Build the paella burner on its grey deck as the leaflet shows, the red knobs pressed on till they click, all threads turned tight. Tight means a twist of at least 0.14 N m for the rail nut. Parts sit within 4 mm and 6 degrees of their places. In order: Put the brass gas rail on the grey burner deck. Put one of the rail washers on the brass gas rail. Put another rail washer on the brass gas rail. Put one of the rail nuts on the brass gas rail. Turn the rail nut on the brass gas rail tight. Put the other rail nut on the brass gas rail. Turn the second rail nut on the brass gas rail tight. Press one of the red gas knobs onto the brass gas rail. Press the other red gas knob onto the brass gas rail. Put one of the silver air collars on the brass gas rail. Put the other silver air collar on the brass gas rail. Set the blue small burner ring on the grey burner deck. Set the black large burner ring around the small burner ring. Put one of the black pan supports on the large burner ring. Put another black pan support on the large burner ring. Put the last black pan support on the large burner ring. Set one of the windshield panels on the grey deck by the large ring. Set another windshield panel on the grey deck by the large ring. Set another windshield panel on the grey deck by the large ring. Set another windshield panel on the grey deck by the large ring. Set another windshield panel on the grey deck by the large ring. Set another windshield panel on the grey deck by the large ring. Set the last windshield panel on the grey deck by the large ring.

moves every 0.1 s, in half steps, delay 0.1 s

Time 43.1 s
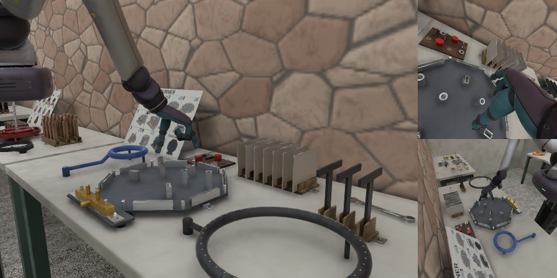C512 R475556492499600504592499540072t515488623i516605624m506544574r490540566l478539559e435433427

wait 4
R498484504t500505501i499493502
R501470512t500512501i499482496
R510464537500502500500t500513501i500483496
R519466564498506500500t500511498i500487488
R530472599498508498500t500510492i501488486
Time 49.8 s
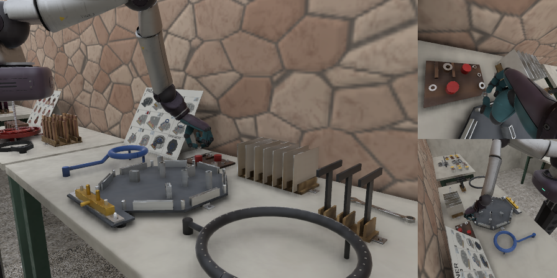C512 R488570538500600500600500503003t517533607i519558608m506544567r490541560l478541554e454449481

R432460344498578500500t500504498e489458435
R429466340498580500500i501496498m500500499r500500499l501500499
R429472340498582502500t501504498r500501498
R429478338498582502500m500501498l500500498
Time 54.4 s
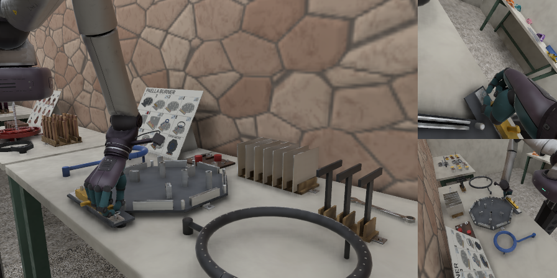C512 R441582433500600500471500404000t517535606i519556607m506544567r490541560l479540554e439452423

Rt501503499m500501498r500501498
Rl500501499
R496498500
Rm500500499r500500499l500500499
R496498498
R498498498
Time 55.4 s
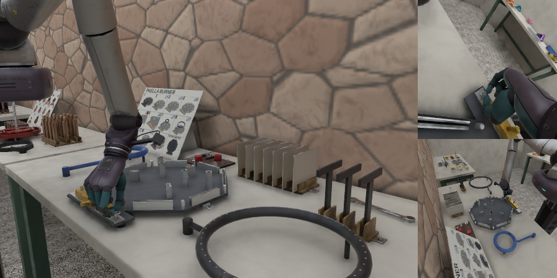C512 R441582433500600500471500404000t517535606i519556607m506544565r490542558l478541552e439452423

Rm500500502r500500501l501500501
R496498504r500500502l501500502
Rm500500502
R494498503
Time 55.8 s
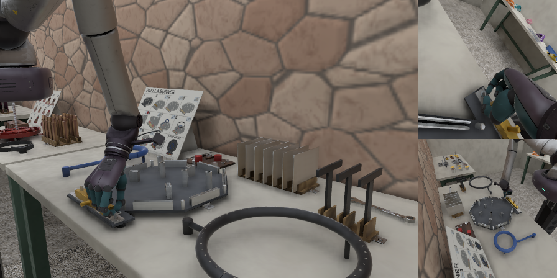C512 R441582433500600500471500404000t518535606i519556607m506544566r490542559l479541553e439452423

R494498499
hold
R498498496t500501499i500499500
R502498496t500501499i500499500l500499500
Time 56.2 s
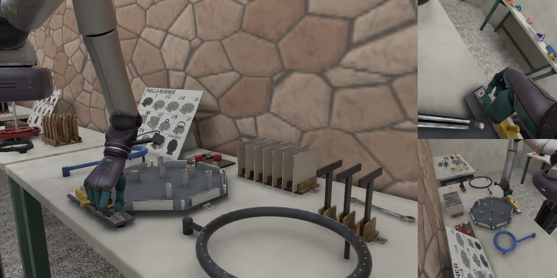C512 R441582433500600500471500404000t518537606i519554606m506544568r490542560l479541554e439452423

Rt499502499
R504498500i500499500m500500499
R502496504t500502499i500498500r499500499l500501499
R500498504t500502500i500499500m500500499
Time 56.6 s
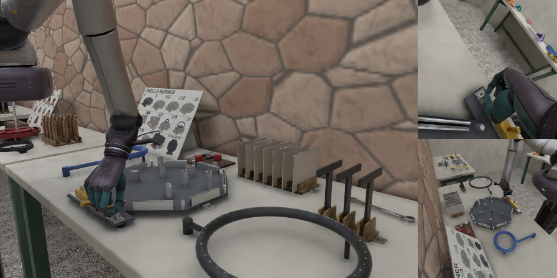C512 R441582433500600500471500404000t518538605i519553606m506544567r490542560l479540554e439452423

R496498504t500501500
R494498501t500501500i500499500l501500500
hold
Rt500502499i500498500
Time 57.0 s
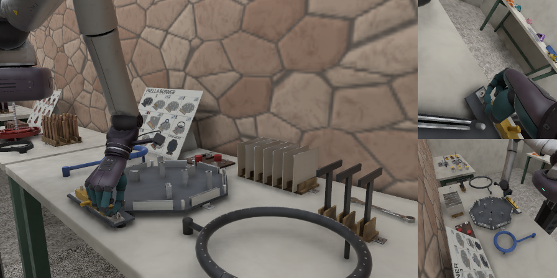C512 R441582433500600500471500404000t518539605i519552606m507544566r490542559l478541553e440452423

Rm500500499r500500499
Rl500500499
Rt500501500i500500501
Rm500500501r500500501l500500501
hold
R498494500m500500502
R498488500r500500501
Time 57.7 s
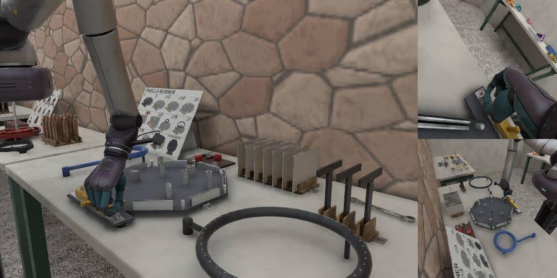C512 R441582433500600500471500404000t517539605i519552607m507544566r490542559l478541554e440452423

Ri500499500l501499501
Rt500502500
Rt500503499i500497499r500500499l501500500
Rt500502500i500499500m500500499l500501499
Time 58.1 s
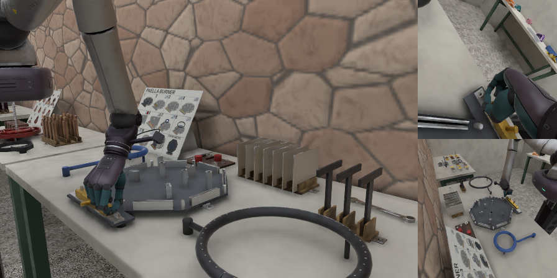C512 R441581433500600500471500404000t517540606i519552607m507544567r490542560l479540554e439451423

Rt500501500
R498494500t500497501i499504500m500500502r500500502l501500501
R498492500t500491500i499510500m500499505r500499505l501498503
R500492500500496500500t500489500i498513500m500500504r500500504l500499503
R504492500500492500500t500491500m499501503r500500502
R506494499500488500500m500500502r500500502l500500502
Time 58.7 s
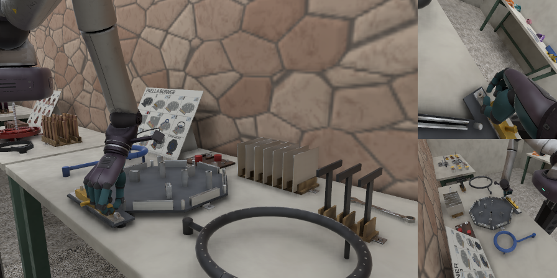C512 R441581433500600500472500404005t517532606i518561608m507543571r490541563l479539557e439450423

R506496499500486500500m500500502r500499502
R506496499500486500500
R506496497500488500500m500500502l501500501
R506494497500488500500m500500501
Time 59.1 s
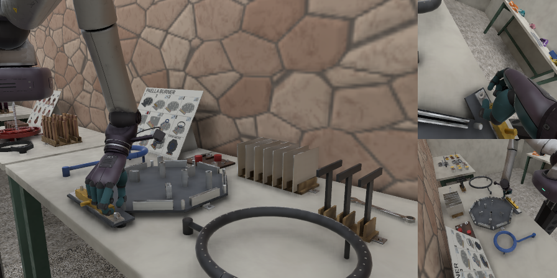C512 R442580433500600500478500402012t517528606i517566608m506544573r490540565l478539559e439449424

R506494497500488500500
hold
hold
hold
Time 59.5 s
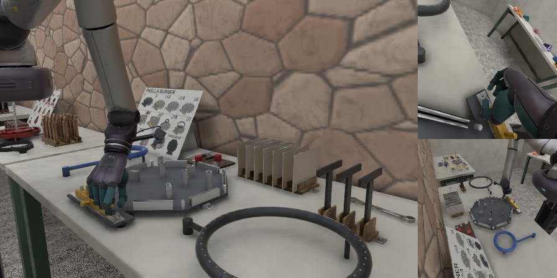C512 R444580432499600500484500401012t517528606i517566608m506544574r490540566l479539559e440449424

hold
R498510502500502498500
R498520502500504498500
R498528502
